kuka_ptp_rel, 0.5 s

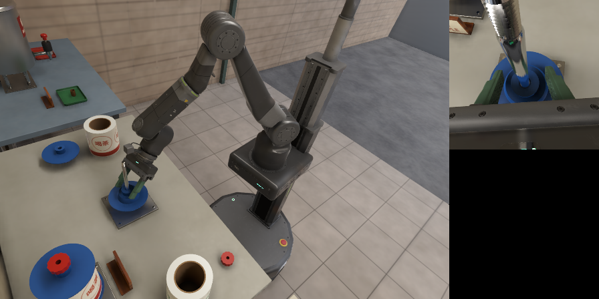R joints 28 46 89 74 23 81, 599 -213 91, 68 7 -73, 10 -99 0, 61. Torso joints 478. Base. Camera 858 360 855, -59 -44 -67, -69 71 14

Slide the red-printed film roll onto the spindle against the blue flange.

PTP_REL {A1 1.18, A2 -3.26, A3 2.47, A4 -1.96, A5 1.03, A6 1.23}
